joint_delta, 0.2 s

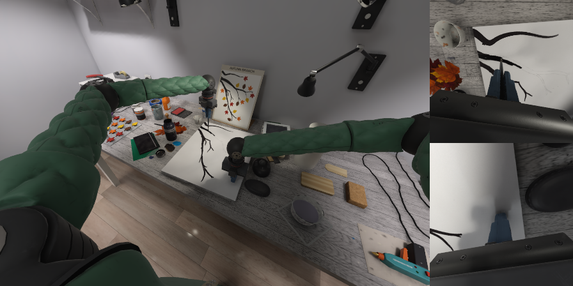R joints 91 17 -111 114 81 -70 102, 576 102 789, 0 0 -100, -6 -100 0, 0. L joints 88 46 -95 80 89 -84 13, 914 373 896, 0 1 -100, -34 -94 -1, 7. Torso joints 634. Base. Head 21 41. Camera 143 33 1401, 70 27 -66, 35 -93 0

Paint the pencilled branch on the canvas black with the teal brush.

R499499499499498501500501 L498500502499505501498493 B500500500
